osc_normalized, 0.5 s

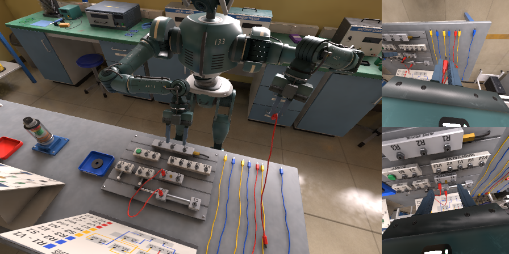R 456 -24 145, 54 6 -84, -10 100 1, 56. L 361 308 296, 27 -12 -95, 26 96 -5, 13. Base. Camera 860 143 710, -65 -17 -74, -27 96 1

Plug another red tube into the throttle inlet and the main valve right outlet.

[-0.486, 0.407, 0.064, 0.032, -0.067, 0.376, -0.02, -0.006, -0.040, 0.479, -0.081, -0.449, -0.076, 1.00, 0.000, 0.000, 0.000]
